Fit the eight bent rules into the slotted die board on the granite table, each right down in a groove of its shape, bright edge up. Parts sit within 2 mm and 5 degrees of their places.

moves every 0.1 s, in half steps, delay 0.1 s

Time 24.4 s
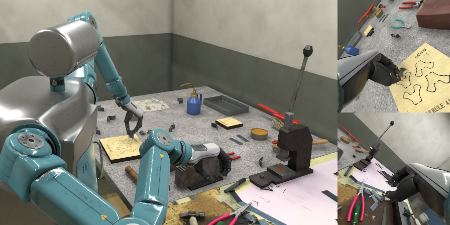C520 R535628472543588519583453531024t515527625i524567625m507566625e483618385 L459663622479597491410477462003t516464624i524447625m507444625e418547604

hold
hold
hold
L500512502503500504500
L502522502503502506500
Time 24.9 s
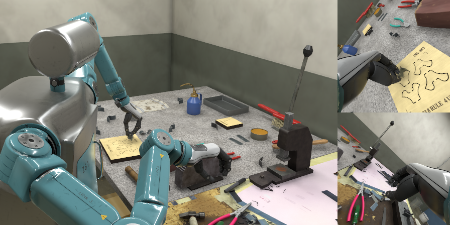C520 R535628472543588519583453531024t515527625i524567625m507566625e483618385 L459664622478597492411476462003t515464625i524447626m507444625e419547604

L502520502503502504500
L503510504
L503504504
hold
L504502499
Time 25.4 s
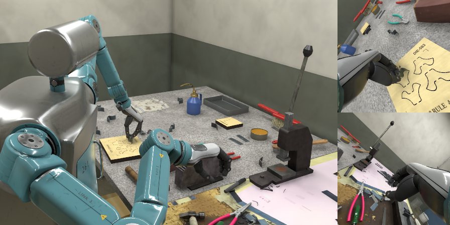C520 R535628472543588519583453531024t515527625i524567625m507566625e483618385 L459667622476597493411475463003t515464625i524447626m507444625e421549606

L506502499
L504502501
L503500506t499494498i500501499m499504498
L501500506
hold
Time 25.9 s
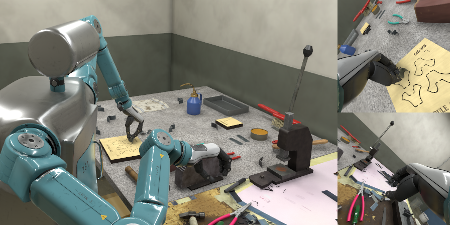C520 R535628472543588519583453531024t515527625i524567625m507566625e483618385 L460667623476597493411475463004t515465625i524447625m506444625e422550606

L502502500500496500500
L501502496500494500500
L499502494500502500500
L497502494500512500500t500492498
L496502499501510496500t500491497
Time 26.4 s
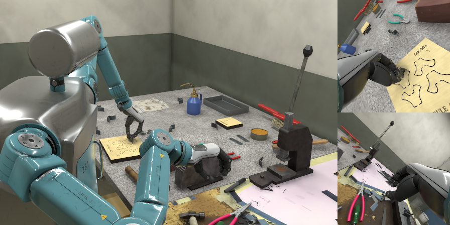C520 R535628472543588519583453531024t515527625i524567625m507566625e483618385 L460667622476597494410475464004t515465625i524447625m506444625e422550606

L492502501503500491500
L494502501504488489500
L496502499506486487500t500493498
L495502497507498483500t500494499
L493504495509512480500
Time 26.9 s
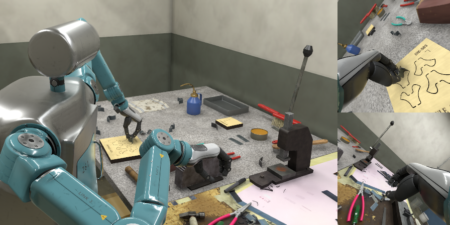C520 R535628472543588519583453531024t515527625i524567625m507566625e483618385 L459667622487599497410487459004t515465625i524447625m506444625e408554607

L493504495509510480500t500492498
L493506497507500483500t500491497
Lm500504498
L498504498
L498504498500498500500m500505498
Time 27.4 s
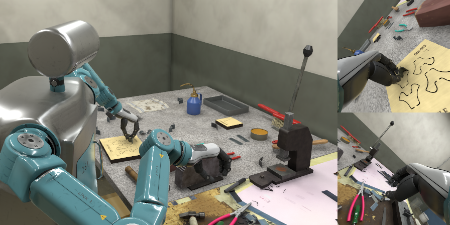C520 R535628472543588519583453531024t515527625i524567625m507566625e483618385 L458668622499600502408500462003t515464624i524447625m506444625e394562605

hold
hold
L500504500
L500498500498500502500
L500490500499500504500
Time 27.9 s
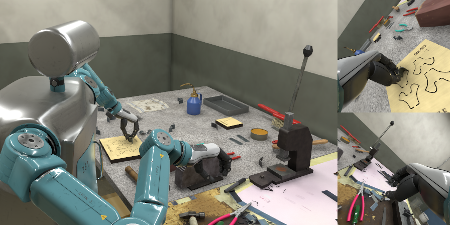C520 R535628472543588519583453531024t515527625i524567625m507566625e483618385 L458668622499600502408500461003t515464624i524447625m507444625e394562605

L502486502496500511500
L504484501491500520500
L506488501488498526500
L508490501488498528500
L506494501491498522500
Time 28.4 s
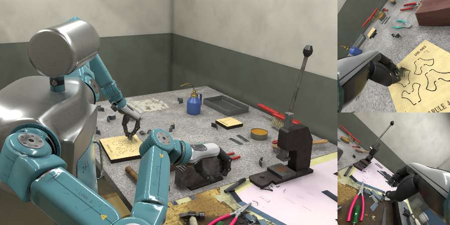C520 R535628472543588519583453531024t515527625i524567625m507566625e483618385 L459664622481598495410480461003t515464624i524446625m507444625e414549604

L504496499496500511500
hold
hold
hold
L500512502502506500500
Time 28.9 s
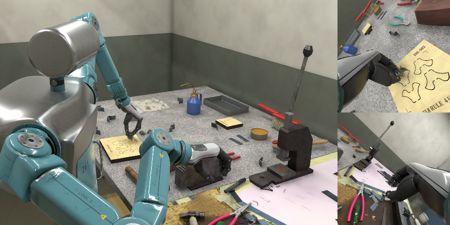C520 R535628472543588519583453531024t515527625i524567625m507566625e483618385 L459664622476597493411475461003t515464624i524446625m507444625e420546604

L502522502504512501500
L502520502504510501500
L503510504
hold
L502502502
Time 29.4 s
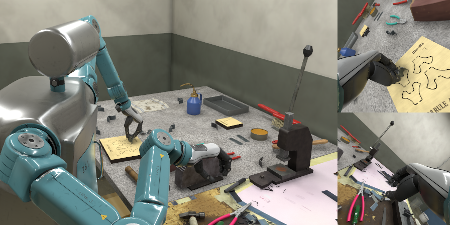C520 R535628472543588519583453531024t515527625i524567625m507566625e483618385 L459667622475597497409476466003t515464624i524446625m507444625e420550606

L504502501
hold
L504502501
L503502504
L501500506
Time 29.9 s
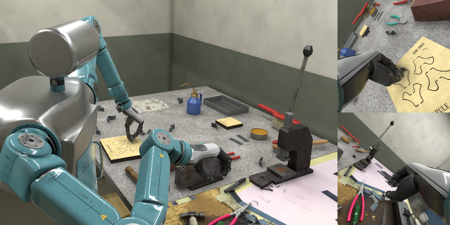C520 R535628472543588519583453531024t515527625i524567625m507566625e483618385 L460668623475597497409476466004t515464624i524446625m507444625e421550606

hold
L502502500500496500500
L503502495500494500500
L501502494500504500500
L497502494500512498500
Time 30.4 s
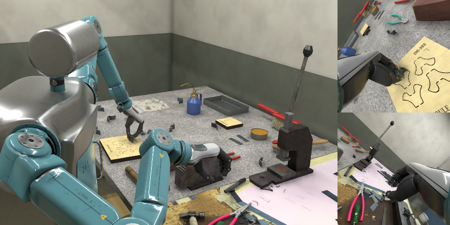C520 R535628472543588519583453531024t515527625i524567625m507566625e483618385 L460667623475597497410476465003t515464624i524446625m507444625e422550606

L494502499501508496500
L492502501503500491500
L494504499504490489500
L496504499506488487500t501493498m499504498
L495502497507498483500t501492498
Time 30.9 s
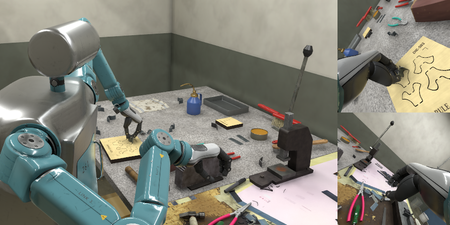C520 R535628472543588519583453531024t515527625i524567625m507566625e483618385 L459668622483599499409484463004t515464624i524447625m507444625e411553607

L495504497507512481500m499505498
L493504495507510481500t501491497e428538494
L493506495507500483500m500504498
L495506497504496489500
hold
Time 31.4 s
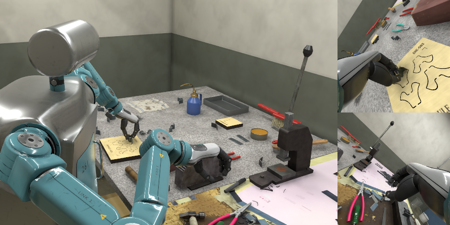C520 R535628472543588519583453531024t515527625i524567625m507566625e483618385 L458669622498600505406500465003t516464624i524446625m507444625e395562606

hold
hold
hold
L500502500
L502504500
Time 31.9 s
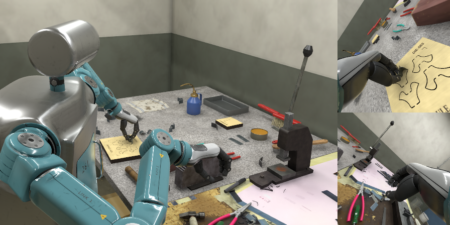C520 R535628472543588519583453531024t515527625i524567625m507566625e483618385 L458669622498600505406500465003t515464624i524446625m507444625e395562606

L502506500
L500506500t500494499m499504499
Lt500498500i500501500m500501500
Lt500500499i500499500m500499500
Lt500501499i500498500m500498500
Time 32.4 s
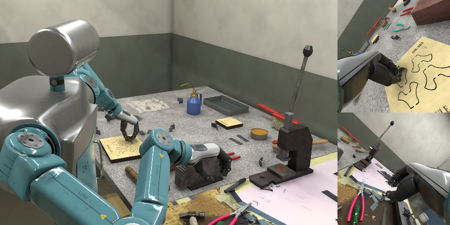C520 R535628472543588519583453531024t515527625i524567625m507566625e483618385 L458670622498600506406500465005t515465625i524446625m507443625e395563606

Li500497500m500498500
Lt500502500i500497500m500497500
Li500497500
hold
L500496500t500503500i500495500m500498500
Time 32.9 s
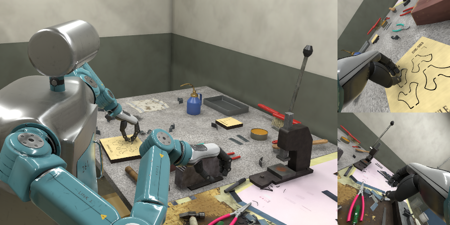C520 R535628472543588519583453531024t515527625i524567625m507566625e483618385 L458670622498600505406500465011t515467624i524442625m507440625e395563606

L500478500t500506500i500491500m500494500
L504454499t500505500
L517428493504506497500
L534416486505512495500i500499500
L559418474509520490500
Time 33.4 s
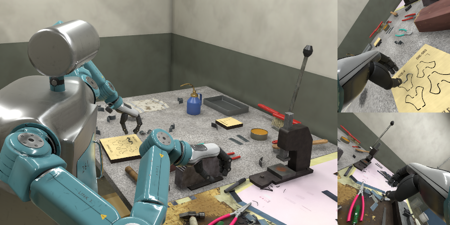C520 R535628472543588519583453531024t515527625i524567625m507566625e483618385 L462656621500600508405502469024t515473624i524434625m507434625e396552600

L579428465510528484500
L592442456513536482500
L595452452513540480500
L598462445511540480500
L597468439511542480500
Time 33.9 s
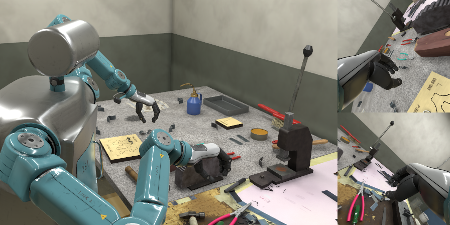C520 R535628472543588519583453531024t515527625i524567625m507566625e483618385 L486642609519597515402519500024t515473624i524434625m507434625e400551601

L594472434511544480500
L590474430511544480500
L587476425511544482500
L584480419511546482500
L579482414510546484500
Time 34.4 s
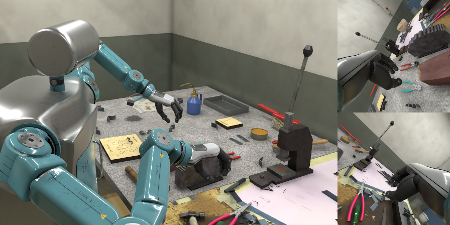C520 R535628472543588519583453531024t515527625i524567625m507566625e483618385 L510635590540591513414532541024t515473624i524434625m507434625e413559610

L572482409510546488500
L565482402511546492500
L560484397511548494500
L551484394513546496500
L545486393514544498500
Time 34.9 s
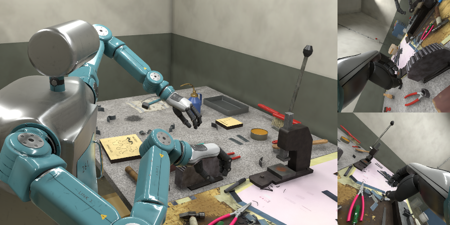C520 R535628472543588518583453531024t515527625i524567625m507566625e483618385 L526630564549587503441530575024t515473624i524434625m507434625e436559611

L535488395514542502500
L526490402513538504500
L515490420511530504500
L509494442509522503500
L503496469
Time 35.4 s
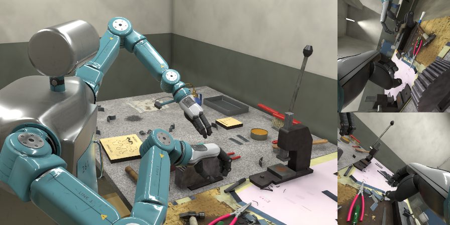C520 R535628472543588519583453531024t515527625i524567625m507566625e483618385 L532628541547588499466520592024t515473624i524434625m507434625e455550601

L502500489
hold
L500500500
hold
B498502501
B494506503
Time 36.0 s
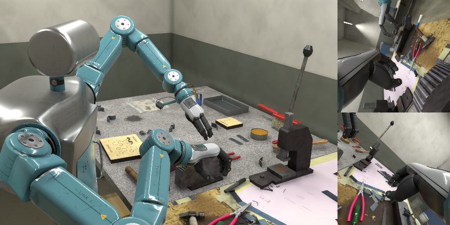C520 R535628472543588519583453531024t515527625i524567625m507566625e483618386 L532627539547588499467519592024t515473624i524434625m507434625e456550600

B487513507
B480521511
B473528515
B467533518
B463537521
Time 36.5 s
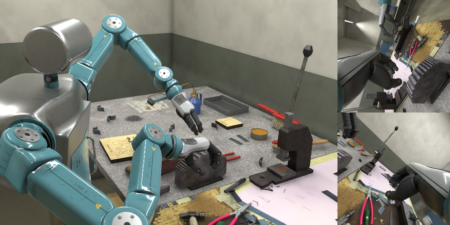C520 R526628487542588520581453534024t515527625i524567625m507566625e476618401 L520627555547588500463519591024t515473624i524434625m507434625e439550615

B459541523
B455545524
B453547525
B452548526
B452548526
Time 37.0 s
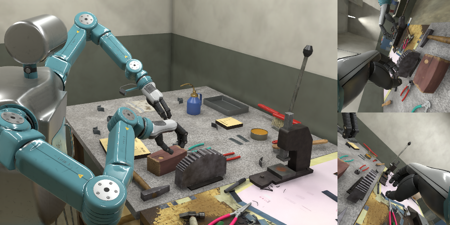C520 R501628522540588524578453541024t515527625i524567625m507566625e459618433 L490627589547588504455519587024t515473624i524434625m507434625e402550642

B453547526
B455544525
B458541523
B462538521
B467534518
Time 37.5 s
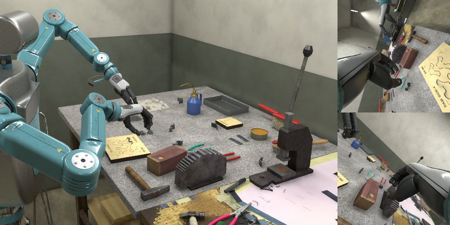C520 R473628555538588528574453549024t515527625i524567625m507566625e440618462 L455627620546588509447520583024t515473624i524434625m507434625e364550664

B473528515
B479521512
B485515508
B492508504
hold
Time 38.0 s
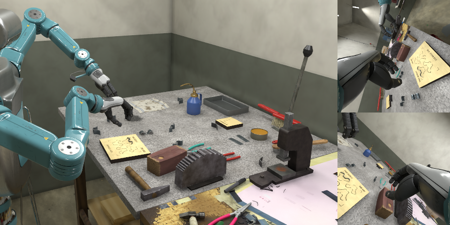C520 R457628571537588529571453552024t515527625i524567625m507566625e431618474 L437627635546588511443520580024t515473624i524434625m507434625e347550673

hold
hold
hold
hold
L502498502
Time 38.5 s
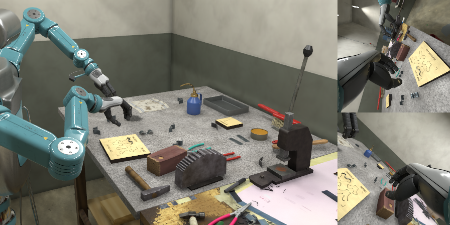C520 R457628571537588529571453552024t515527625i524567625m507566625e431618473 L437627635546588511443519580024t515473624i524434625m507434625e347550673

L509488507499496494500
L519470519495486483500
L531448538493476473500
L538428557490468465500e456534526
L537414577489458459500e447552533
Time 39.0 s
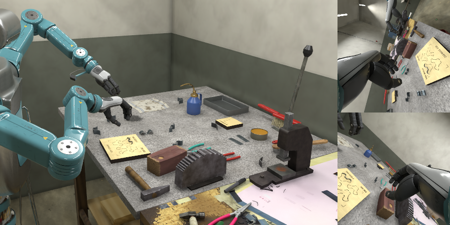C520 R457628571537588530571453552024t515527625i524567625m507566625e431618473 L442619641556582514438530572024t515473624i524434625m507434625e341554677

L527412599487448460500e441568536
L509418616486440464500e441580534
L490432625483436470500e446590529
L472454622479438481500e451600524
L458482610475442494500e461612521
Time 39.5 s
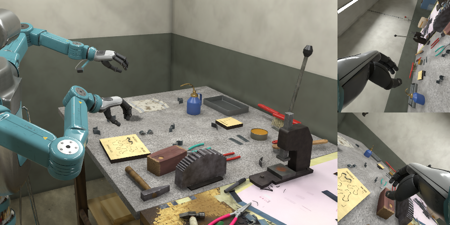C520 R457628571536588530571453552024t515527625i524567625m507566625e431618473 L446598669566566536425559530024t515473624i524434625m507434625e327575685

L450510591472450505500e476612512
L448530567472460513500e487604504
L452542540470470517500e498592498
L460546517473482521500e505580495
L468542501477490520500e509564494
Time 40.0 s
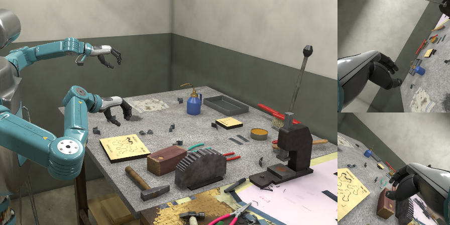C520 R457628571537588530571453552024t515527625i524567625m507566625e431617473 L433604688546580538417554486024t515473624i524434625m507434625e324601686

L475534494482496515500e509548494
L487522492487500510500e508528497
L493510495e504512497
Le502500500
hold
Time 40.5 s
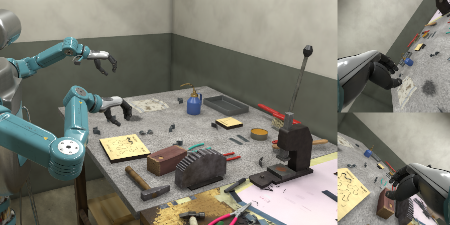C520 R457628571537588530571453552024t515527625i524567625m507566625e431618474 L428610686537588529412544479024t515473624i524434625m507434625e325609685

hold
hold
L509514492504510501500
L521528482509520503500
L534540472512532502500
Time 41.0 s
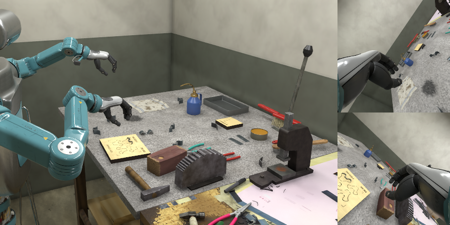C520 R457628571537588529571453552024t515527625i524567625m507566625e431618474 L430612685538588529411543484024t515473624i524434625m507434625e325609685

L543540465516544501500e508498501
L550544457523552502500e518500501
L555544454525554502500e533510501
L557546454527556502500e546530496
L559546454529556501500
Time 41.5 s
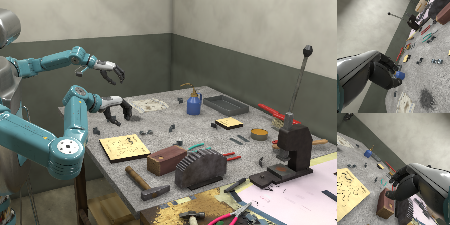C520 R457628571537588529571453552024t515527625i524567625m507566625e431618474 L442623675547584527413540529024t515473624i524434625m507434625e332611685

L559546452530554499500
L559548450532554499500
L557550450535552500500
L557554452535552500500
L557564452536550500500
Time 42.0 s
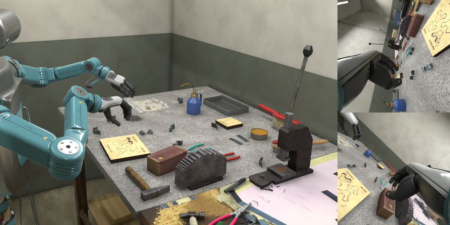C520 R457628571537588529571453552024t515527625i524567625m507566625e431618474 L457636662560576524438524575024t515473624i524434625m507434625e349621680

L555572454536548498500
L546580462532540499500
L534582472526530500500
L518572485516516499500
L507554493506506499500
